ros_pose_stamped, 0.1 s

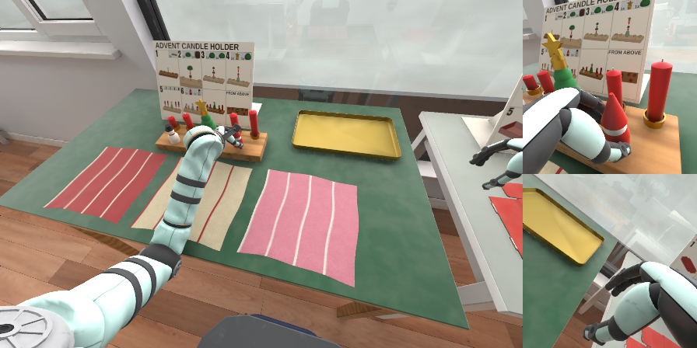R 564 -349 157, 1 18 -98, 100 -6 0, 54, tips 13 6 105, 18 73 106, 4 73 105. L 651 252 73, 49 -41 -77, -69 -73 -5, 29, tips 13 -17 104, 17 -58 105, 3 -59 105. Base. Head 15 38. Camera 200 21 504, 59 21 -78, 25 -97 -6
right_pose: {position: {x: 0.5644, y: -0.3486, z: 0.1567}, orientation: {x: -0.725, y: -0.683, z: -0.066, w: 0.060}}
right_gripper: {position: 0.0539}
right_thumb: {thumb_x: 0.0127, thumb_y: 0.0061, thumb_z: 0.1048}
right_index: {index_x: 0.0177, index_y: 0.0727, index_z: 0.1057}
right_middle: {middle_x: 0.0040, middle_y: 0.0725, middle_z: 0.1052}
left_pose: {position: {x: 0.6509, y: 0.2522, z: 0.0729}, orientation: {x: 0.870, y: -0.355, z: 0.326, w: 0.104}}
left_gripper: {position: 0.0291}
left_thumb: {thumb_x: 0.0126, thumb_y: -0.0169, thumb_z: 0.1044}
left_index: {index_x: 0.0175, index_y: -0.0584, index_z: 0.1052}
left_middle: {middle_x: 0.0031, middle_y: -0.0587, middle_z: 0.1051}
base: {forward: 0.0000, left: 0.0000, turn_left: 0.000}
head: {pan: 0.263, tilt: 0.662}

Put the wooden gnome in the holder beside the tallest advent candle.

right_gripper: {position: 0.0542}
right_thumb: {thumb_x: 0.0127, thumb_y: 0.0064, thumb_z: 0.1048}
right_index: {index_x: 0.0177, index_y: 0.0729, index_z: 0.1057}
right_middle: {middle_x: 0.0040, middle_y: 0.0727, middle_z: 0.1052}
left_pose: {position: {x: 0.6562, y: 0.2475, z: 0.0714}, orientation: {x: 0.870, y: -0.355, z: 0.326, w: 0.104}}
left_gripper: {position: 0.0142}
left_thumb: {thumb_x: 0.0130, thumb_y: -0.0308, thumb_z: 0.1014}
left_index: {index_x: 0.0176, index_y: -0.0490, index_z: 0.1026}
left_middle: {middle_x: 0.0037, middle_y: -0.0535, middle_z: 0.1032}
base: {forward: 0.0000, left: -0.0001, turn_left: 0.000}
head: {pan: 0.265, tilt: 0.662}
